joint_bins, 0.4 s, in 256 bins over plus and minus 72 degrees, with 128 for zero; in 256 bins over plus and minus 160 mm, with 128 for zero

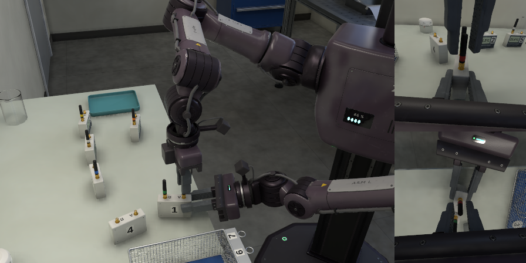R joints -39 118 45 111 -84 21 173, 433 -340 98, 0 0 -100, 66 75 0, 20. L joints 86 -10 -123 88 19 -38 -84, 431 -335 39, 49 -85 -21, -87 -50 0, 25. Torso joints 565. Camera 1002 8 692, -73 -40 -56, -49 87 1

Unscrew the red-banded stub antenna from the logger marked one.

128 128 128 128 128 128 128 1 128 128 128 128 128 128 128 1 128
